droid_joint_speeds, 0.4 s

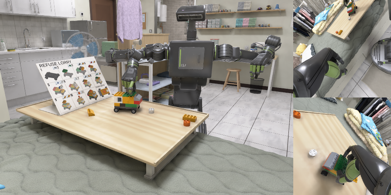R joints 52 81 -48 130 59 -74 53, 418 -327 214, 0 -2 -100, 100 -6 0, 33, tips 16 14 112, 16 78 111, 6 45 63, -10 43 56, -22 41 51. L joints 115 117 -87 133 117 -84 -28, 235 358 287, -1 0 -100, -65 76 1, 8, tips 15 -31 125, 15 -63 125, 6 -44 75, -10 -40 66, -22 -39 59. Torso joints 305. Base. Camera 1512 -102 529, -95 -13 -29, -13 99 0

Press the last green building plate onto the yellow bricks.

[-0.01, 0.00, -0.01, -0.01, -0.01, 0.01, 0.00, 0.82, 0.000, 0.000, 0.000, 0.000, 0.000, 0.000, 0.000, 0.000, 0.000, 0.000, 0.000, 0.000, 0.000, 0.000, 0.000, 0.00, 0.00, 0.00, 0.00, 0.00, 0.00, 0.00, 0.92, 0.000, 0.000, 0.000, 0.000, 0.000, 0.000, 0.000, 0.000, 0.000, 0.000, 0.000, 0.000, 0.000, 0.000, 0.000, 0.000, 0.000, 0.000, 0.000]
